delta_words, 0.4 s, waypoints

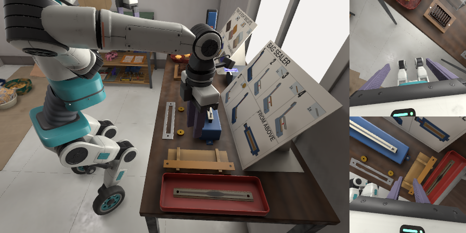R 62 392 392, 0 100 1, 33 1 -94, 38. L -223 294 977, 0 100 0, 67 0 -74, 128. Base. Camera 504, 1 66 75, 100 -1 0

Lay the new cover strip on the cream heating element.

R right 6 down 31 near 60 tipnear 1 cw 19 L right 0 tipaway 0 B500500500
